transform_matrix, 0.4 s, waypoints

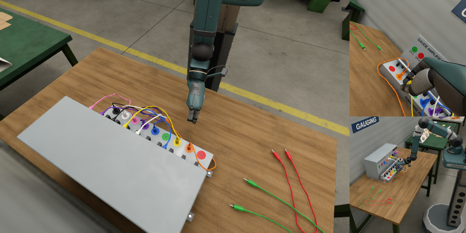R 603 85 937, 24 7 -97, 97 7 24, 0, tips 15 36 124, 16 53 125, 6 44 74. Camera 929 135 1447, -51 -20 -83, -35 94 -1
matrix: -0.086 0.967 0.240 0.603 0.995 0.072 0.066 0.085 0.047 0.245 -0.969 0.937; gripper: 0.000; thumb: 0.015 0.036 0.124; index: 0.016 0.053 0.125; middle: 0.006 0.044 0.074

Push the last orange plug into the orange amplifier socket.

matrix: -0.267 0.914 0.307 0.595 0.946 0.309 -0.098 0.081 -0.185 0.264 -0.947 0.923; gripper: 0.001; thumb: 0.016 0.040 0.123; index: 0.017 0.051 0.125
